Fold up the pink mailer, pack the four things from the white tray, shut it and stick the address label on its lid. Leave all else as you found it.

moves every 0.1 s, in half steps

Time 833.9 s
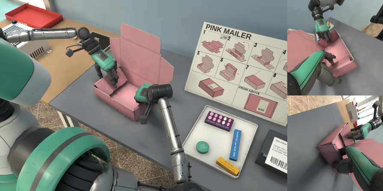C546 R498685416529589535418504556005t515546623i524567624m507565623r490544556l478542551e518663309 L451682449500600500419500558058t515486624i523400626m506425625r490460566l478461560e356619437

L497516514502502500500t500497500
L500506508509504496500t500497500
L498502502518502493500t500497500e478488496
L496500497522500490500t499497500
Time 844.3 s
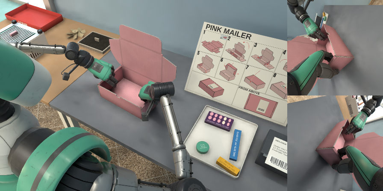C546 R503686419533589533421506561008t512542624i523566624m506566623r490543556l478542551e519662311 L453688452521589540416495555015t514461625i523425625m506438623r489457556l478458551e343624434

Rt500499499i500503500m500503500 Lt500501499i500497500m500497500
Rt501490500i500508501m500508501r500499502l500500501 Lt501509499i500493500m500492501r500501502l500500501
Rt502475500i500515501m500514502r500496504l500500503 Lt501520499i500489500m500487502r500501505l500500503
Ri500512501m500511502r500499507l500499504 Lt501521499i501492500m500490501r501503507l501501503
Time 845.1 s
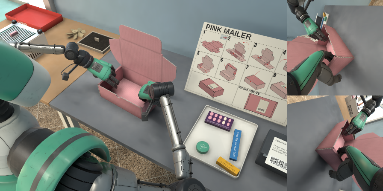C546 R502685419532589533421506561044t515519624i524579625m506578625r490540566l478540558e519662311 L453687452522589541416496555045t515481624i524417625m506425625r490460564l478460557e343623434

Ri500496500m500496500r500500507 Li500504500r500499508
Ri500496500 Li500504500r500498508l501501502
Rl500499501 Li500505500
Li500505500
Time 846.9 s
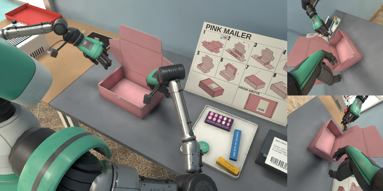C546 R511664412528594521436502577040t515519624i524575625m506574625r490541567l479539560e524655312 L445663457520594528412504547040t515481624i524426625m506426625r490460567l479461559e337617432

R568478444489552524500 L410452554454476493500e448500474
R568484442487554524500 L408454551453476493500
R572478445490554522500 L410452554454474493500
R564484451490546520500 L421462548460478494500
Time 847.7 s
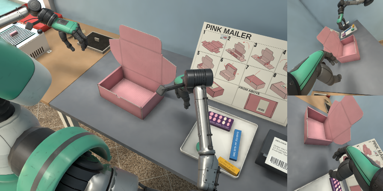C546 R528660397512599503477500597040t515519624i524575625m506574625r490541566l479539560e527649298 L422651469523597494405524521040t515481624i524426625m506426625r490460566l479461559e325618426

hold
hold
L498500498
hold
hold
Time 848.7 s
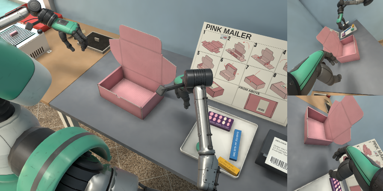C546 R528660397513599503477500597040t515519624i524575625m506574625r490541566l479539560e527649298 L422651468523597494405524521040t515481624i524426625m506426625r490460566l479461559e326620426

Le504532501
Le506532501
Le508534502
Le512538502
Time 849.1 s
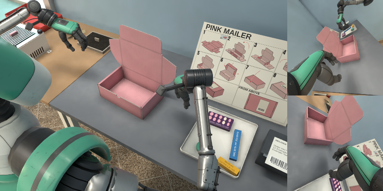C546 R528660397513599503477500597040t515519624i524575625m506574625r490541566l479539560e527649298 L422651468523597494405524521040t515481624i524426625m506426625r490460566l479461559e327627426

Le512540500
Le516542501
Le520546500
L498500498e524550501
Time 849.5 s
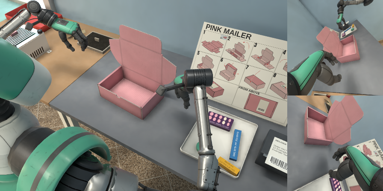C546 R528660397513599503477500597040t515519624i524575625m506574625r490541566l479539560e527648298 L422651468523597494405524521040t515481624i524426625m506426625r490460566l479461559e330636426

Le529552499
L500500500e537554499
Le543554498
L500500500e549554497
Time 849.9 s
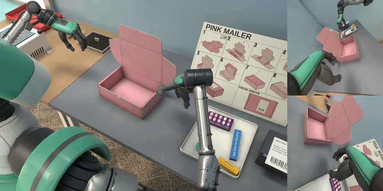C546 R528660397513599503477500597040t515519624i524575625m506574625r490541566l479539560e527648298 L422651468524597494405524521040t515481624i524426625m506426625r490460566l479461559e337648426

Le554552496
L500500500e541536498
Le520516500
hold
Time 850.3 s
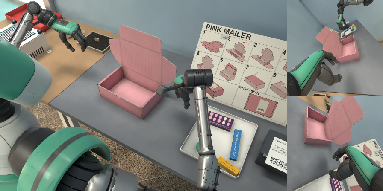C546 R528660397513599503477500597040t515519624i524575625m506574625r490541566l479539560e527649298 L422651468524597494405524521040t515481624i524426625m506426625r490460566l479461559e345655425

hold
hold
hold
Rt500497501i500504502m499496498
Rt500487502i497515502m499481487
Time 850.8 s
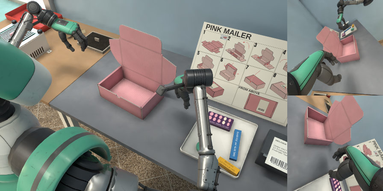C546 R528660397513599503477500597042t515518625i524577626m506572624r490541566l479539560e527649298 L422651468523597494405524521040t515481624i524426625m506426625r490460566l479461559e345655425

Rt500477501i495521501m499473471
Rt501474498i495525497m500475456
Rt500480496i494517496m501486467
Rt500489497m501498481
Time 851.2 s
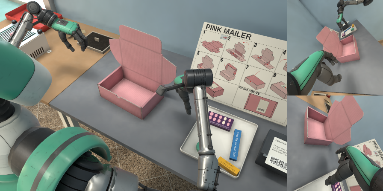C546 R528660397513599503477500597065t515493624i518602625m506544583r490541566l479539560e527649298 L422651468523597494405524521040t515481624i524426625m506426625r490460566l479461559e345655425

Rm500498493
Ri499501500m500500495
hold
hold
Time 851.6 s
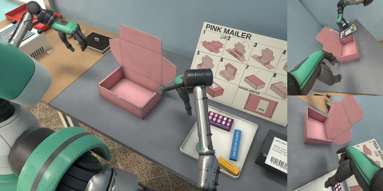C546 R528660397513599503477500597072t515487623i515606624m506543575r490541566l479539560e527649298 L422651468523597494405524521040t515481624i524426625m506426625r490460566l479461559e345655425

Lt512494501i501490500m500496501r500500501
Lt539475494i502472498m500484503r500501513l500501503
Lt552454479i502449486m499450497r497477546l497495526
Lt541438462i502444474m498434484r491427549l488465544
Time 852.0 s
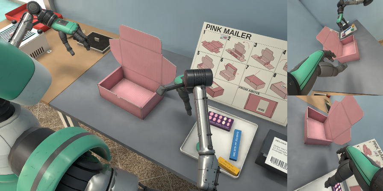C546 R528660397513599503477500597072t515487623i515605624m506543574r490541566l479539560e527649298 L422651468523597494405524521043t551461620i526399623m506407628r490461583l481461566e345655425

Lt505436454i501463478m498446480r493397517l477428529
Lt488455466i500483487r495415487l480426504
Lt486479484i500492493m499490491l494450486
Lt493493494i500495495m500492492r500489490l501483489
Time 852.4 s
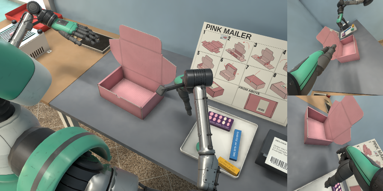C546 R528660397513599503477500597072t515487623i515605624m506543574r490541566l479539560e527649298 L422651468523597494405524521027t558398575i527359599m504352608r482357599l458384591e345655425

R501502494t500508502i500498501 Lt496498500r500497497l502492493
R517514463503496493500t500513502i500493502 Li500499498l501494495
R536528428505488487500t500516501i500489501
R541530416505486485500t500512500i500488501e488438384 Lm500499499
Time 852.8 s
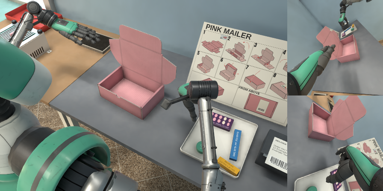C546 R532663390517598505473500596057t515499625i515599626m506543574r490541566l479539560e526645287 L422652469524597494405524521029t556396575i527357597m504347602r482355597l460377585e345655425

R532524429505488487500t500508500i500488500e479466410 Lt501500500l500499498
R526522442505488487500t500504500i500495500e466528446
R525532444502490488500i500495500e452568462 Ll500499498
R530552439502490488500t500505500i500498500 Lt497499500l500499499
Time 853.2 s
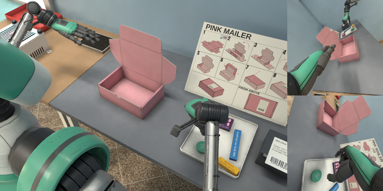C546 R538668377526596511465499594044t515507625i515588626m506543574r490541566l479539560e519648273 L422651468524597494405524521030t557397575i527357597m504346602r482355597l460378587e345655425

R530566441502490490500t500509500i500494500m500500497r500500498l500501498
R518550459499494494500t500501500i500499500m500500499r500500499l500501500 Lt500500499l500498498
Rt500497500m500500501 Lt501500500l500498498
Rm500500502r500500501
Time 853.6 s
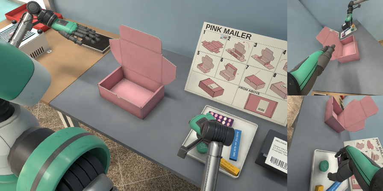C546 R543677368531594513460500592040t515509625i515586626m506543574r490541565l478540559e511656268 L422651468523597494405524521029t555396574i527357597m504346602r482355597l460377585e345655425

hold
R500506500
R504532499
R508556500
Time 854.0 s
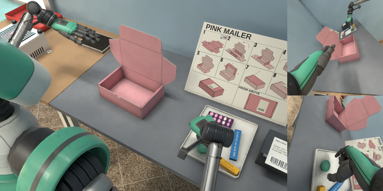C546 R543680369531594512460501592042t515508625i515586626m506543575r490541566l478540560e510656268 L422651468523597494405524521030t556396574i527357597m504346602r482355597l460376585e345655425

R508554500
R504540501
R500530500
R498524500
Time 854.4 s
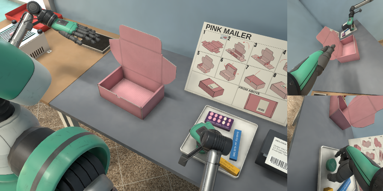C546 R544690369531594512461501592042t515508625i515586626m506543575r490541566l478540560e508659267 L422651468523597494405524521029t556396574i527357597m504346602r482355597l460376585e345655425

hold
R500504500
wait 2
Rt500503500i500497500
Rt500504500i500495500
Rt500504500
Rt500504500i500495500
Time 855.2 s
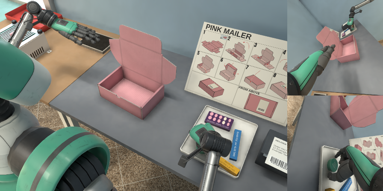C546 R544691369531594513460500592037t515511625i515583625m506543575r490541566l478540560e508659267 L422651468523597494405524521029t556396574i527357597m504346602r482355597l460376585e345655425

R500500498t500503500i500495500
Rt500503500i500495500
Rt500503500i500495500
R500500500t500503500i500495500
Rt500504500i500495500
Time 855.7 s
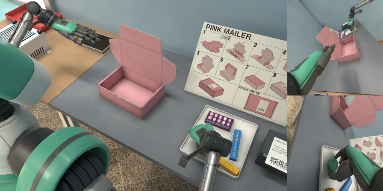C546 R544691369531594513461500592031t515515625i514578625m506543575r490541566l478540560e507659267 L422651468523597494405524521029t556396574i527357597m504346602r482355597l460376585e345655425

Rt500504500i500494500
Rt500504500i500494500
Rt500500499i501499500
Rt500507499i501493499m500500499r500500499l501500499
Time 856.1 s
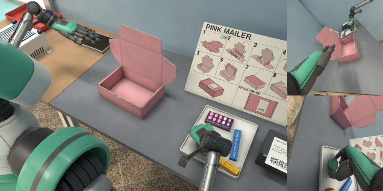C546 R544691369531594513461501592027t515517624i515575626m506543574r490541566l478540560e508659267 L422651468523597494405524521029t556396574i527357597m504346602r482355597l460376585e345655425

Rt501513497i502486497m500500497r500500497l501500497
Rt501518497i502482496
Rm500500497r500500497
Rt501517497i502482496m500500497r500500497l501500498
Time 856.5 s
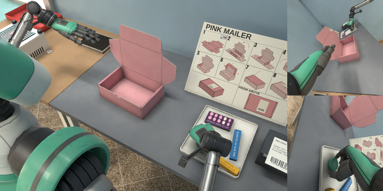C546 R544691369531594513461501592025t515519624i515574625m506543570r490540562l479540557e508659267 L422651468523597494405524521029t556396574i527357597m504346602r482355597l460376585e345655425

Rm500500497l501500498
Rm500500497r500500497l500500498
Rm500500497r500500497l500500498
R500498500
R500494500m500500497r500501497l500501498
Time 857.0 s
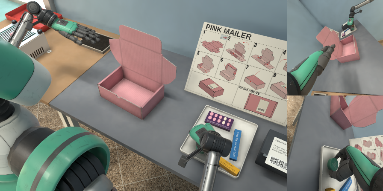C546 R544691369531594512461501592025t515519624i514574625m506544567r490540559l479540554e508659267 L422651468523597494405524521029t556396574i527357597m504346602r482355597l460376585e345655425

R500484500
R500470500t501515497i502485497m500500497l500501498
R500458500t501509499i502491499m500501498r500501498l500501498
R502444500t500508499i501492499
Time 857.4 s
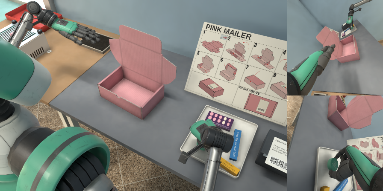C546 R544684369531594512461501592025t515518624i515574625m506544563r490541556l478541551e509658267 L422651468523597494405524521029t556396574i527357597m504346602r482355597l460376585e345655425

R502438500t500509499i501490499m500501499r500501499
R500458500t501512498i501488498r499502500
Rt501514498i501487498
Rt501508499i501492499
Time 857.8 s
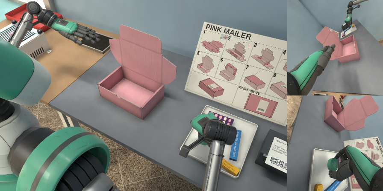C546 R544677369531594513460501592026t515518624i514574625m506545563r490543556l478542551e511655268 L422651468523597494405524521029t556396574i527357597m504346602r482355597l460376585e345655425

hold
hold
R497494506500502500500m500500501l500500501
R479466526500506500500
R459438551500512500500
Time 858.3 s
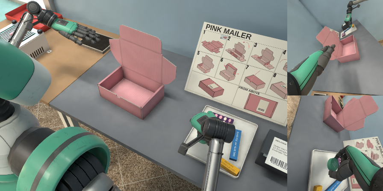C546 R544676369531594512462501592026t515518624i515574626m506545563r489543556l478542551e513654269 L422651468523597494405524521029t556396574i527357597m504346602r482355597l460376585e345655425

R442444568500516500500 L498500500
R433468573500518500500t500509498i501491498r500499500l501500500
R431488572502520500500t500511498i501489498e535486560
R431496572502520500500t501513498i502487498m500500499r500500499e518542587
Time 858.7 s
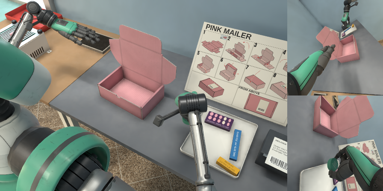C546 R532667383532594507473502596026t515518624i515574625m506545564r489543557l478542552e523644279 L422651468523597494405524521029t556396574i527357597m504346602r482355597l460376585e345655425

R425498579502520500500t501516497i502486497e505568611
R420496584502520498500t501518497i502484497
R418494586502522498500t501515498i501486497l500500499
R416496586500522498500t501517497i501484497
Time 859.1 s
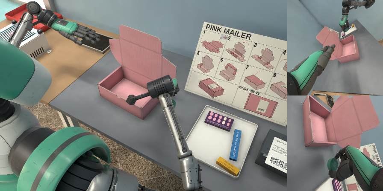C546 R514666402533594503490501599025t515518624i515573625m506545563r490543556l478542551e523657304 L422651468523597495405524521029t556396574i527357597m504346602r482355597l460376585e345655425

R418496588500522500500t501518496i502483496
R418496588500522500500
R424504585502520498500
R439524584502518498500
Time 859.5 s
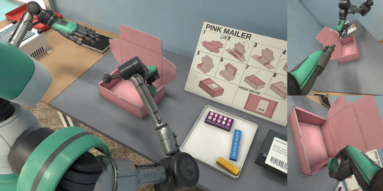C546 R499666418533594497504502600025t515519624i515573625m506545563r490543556l478542550e515661331 L422651468523597495405524521029t556396574i527357597m504346602r482355597l460376585e345655425

R462550572502514500500
R488574551
R505584527
R509574508
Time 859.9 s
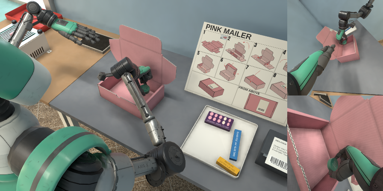C546 R493679432533594495512501599025t515519624i515573625m506545563r490543556l478542550e508664338 L422651468523597494405524521029t556396574i527357597m504346602r482355597l460376585e345655425

R506554499
R502536498t501515497i502486497
R500528498t501509499i501491499
R500522498t501508499i501493499
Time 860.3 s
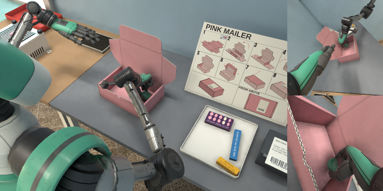C546 R493688432533594495512501599026t515518624i515574625m506545563r490543556l478542550e507667335 L422651468523597494405524521029t556396574i527357597m504346602r482355597l460376585e345655425

R500516498l501500501
Rr500500501
Rm500500501
R500500500
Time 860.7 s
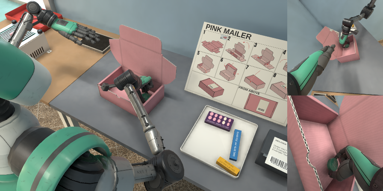C546 R493691432533594496512501599026t516518624i515574626m506545563r490543557l478542551e507668334 L422651468523597494405524521029t556396574i527357597m504346602r482355597l460376585e345655425

hold
Rt500504499i500496499
Rt500501500i500499500m500500499
Rt500499500i500501500
Rt500498500i500502500
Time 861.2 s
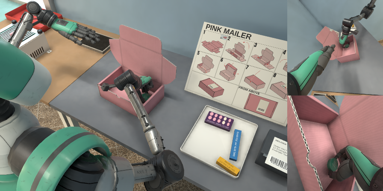C546 R493691432533594495512501599028t515517624i515575626m506545563r490543557l478542551e507668334 L422651468523597494405524521029t556396574i527357597m504346602r482355597l460376585e345655425

Rt500498500i500502500
Rt500497500i500503500
Rt500493500i500507500m500499504r500498502l500499502
Rt500495500m500498507r500499504l500499503
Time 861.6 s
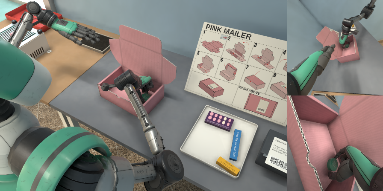C546 R493691432533594495512501599035t515512624i515580626m506544565r490542558l478541552e507668334 L422651468523597494405524521029t556396574i527357597m504346602r482355597l460376585e345655425

Rm500499509r500498506l500499503
Rr500500504l501499506
Rm500501505r500500503
Rr500500502
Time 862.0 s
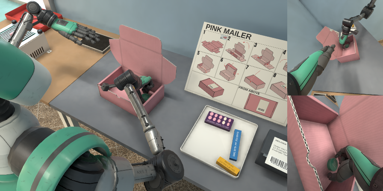C546 R493691432533594495512501599038t515510624i515583625m506543572r490541563l479540558e507668334 L422651468523597494405524521029t556396574i527357597m504346602r482355597l460376585e345655425

Rr500500502
Rl500499501
Rr500500501
Rr500499501
hold
R500496500r500499501
R500488500
R500472500
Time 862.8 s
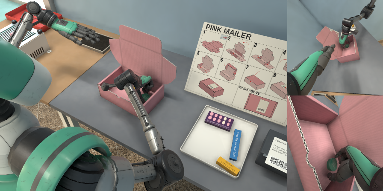C546 R493690432533594495512501599038t515510624i515583625m506544574r490540566l478539560e507668335 L422651468523597494405524521029t556396574i527357597m504346602r482355597l460376585e345655425

R500454500
R500452500e509480516
R500472500
R500492500
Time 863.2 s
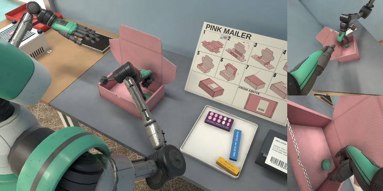C546 R493682432533594496512500599038t515510624i515583625m506544574r490540566l478539560e508665337 L422651468523597494405524521029t556396574i527357597m504346602r482355597l460376585e345655425

hold
hold
R496454491t500495500i500505500
R496412477t500489500i500511500
R510412451498492502500t500484500i500516500
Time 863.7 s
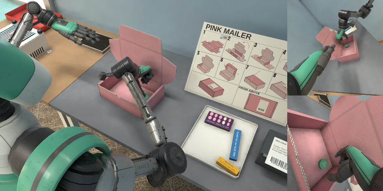C546 R493673430533594496512500599045t515506624i515588626m506544574r490540566l478539560e509662339 L422651468523597494405524521029t556396574i527357597m504346602r482355597l460376585e345655425

R531446425497484506500t500487500i500511500
R558478411496476509500i501507500
R577498409494472511500
R585506411493470513500i500501500
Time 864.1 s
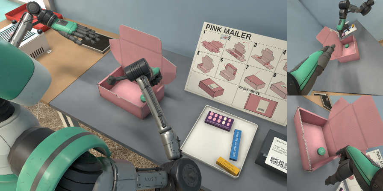C546 R503666413528596498496503600064t515493624i515600625m506544574r490540566l478539560e518661322 L422651468524597494405524521029t556396574i527357597m504346602r482355597l460376585e345655425

R584506412495470513500
R582506412495470513500
R582506412496470511500
R584506412496470511500
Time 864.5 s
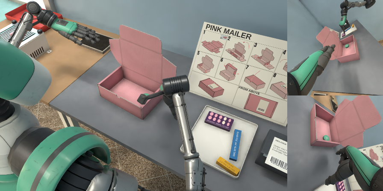C546 R520668395520598501474504596064t515493624i515600625m506544574r490540566l478539560e523655296 L422651468524597494405524521029t556396574i527357597m504346602r482355597l460376585e345655425

R584504412494470511500e500466416
R582504414493470513500e496474438
R582504414495470513500e494482456
R582506412496470511500
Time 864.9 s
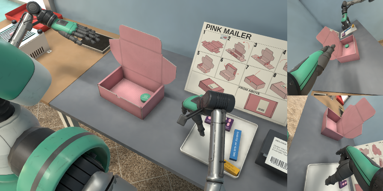C546 R537668377511599502453503588064t515493624i515601625m506544574r490540566l478539560e523649282 L422651468524597494405524521029t556396574i527357597m504346602r482355597l460376585e345655425

R582508412494468511500
R582508414493468513500
R582510416493470513500
R569530426494474509500
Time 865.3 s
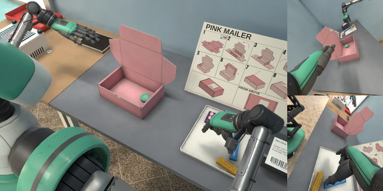C546 R552670361504600502437501577064t515493624i515601625m506544574r490540566l478539560e523646280 L422651468524597494405524521029t556396574i527357597m504346602r482355597l460376585e345655425

R555548439495480507500
R529540465495488505500
R511516488
hold
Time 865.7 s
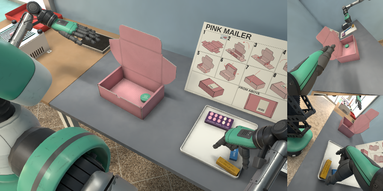C546 R561677351499600500427499569064t515493624i515601625m506544574r490540566l478539560e524645281 L422651468523597494405524521029t556396574i527357597m504346602r482355597l460376585e345655425

hold
R508504491490498488500
R520508481480494478500
R522508480478494477500
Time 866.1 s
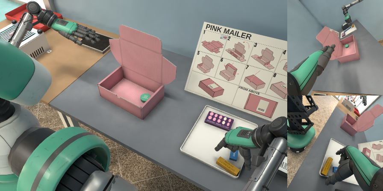C546 R563678349507600493427510567064t515493624i515601625m506544574r490540566l478539560e524643281 L422651468523597494405524521029t556396574i527357597m504346602r482355597l460376585e345655425

R517508485483496480500
R512514490488496488500
R508520491493498493500
R503520496497500495500
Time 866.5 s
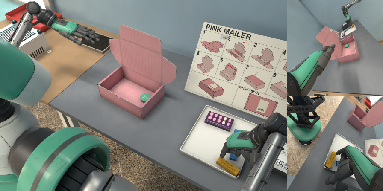C546 R567680346517597484427523564064t515493624i515601625m506544574r490540566l478539560e525642281 L422651468523597494405524521029t556396574i527357597m504346602r482355597l460376585e345655425

R500518498498500498500
R500516500
R500516500
R500512500
